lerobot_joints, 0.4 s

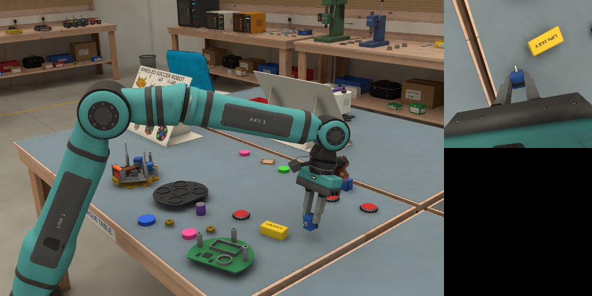R joints 28 21 84 -7 88 -30, 710 -380 62, -25 -1 -97, -5 100 0, 25. Base. Camera -100 -1189 670, 52 78 -34, 82 -57 -4
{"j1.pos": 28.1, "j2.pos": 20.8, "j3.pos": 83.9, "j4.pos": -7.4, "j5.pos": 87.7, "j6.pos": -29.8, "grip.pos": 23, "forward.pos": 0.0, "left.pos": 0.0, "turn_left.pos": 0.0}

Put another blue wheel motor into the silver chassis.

{"j1.pos": 24.3, "j2.pos": 9.4, "j3.pos": 95.5, "j4.pos": -4.3, "j5.pos": 87.9, "j6.pos": -17.3, "grip.pos": 0, "forward.pos": 0.0, "left.pos": 0.1, "turn_left.pos": 0.0}
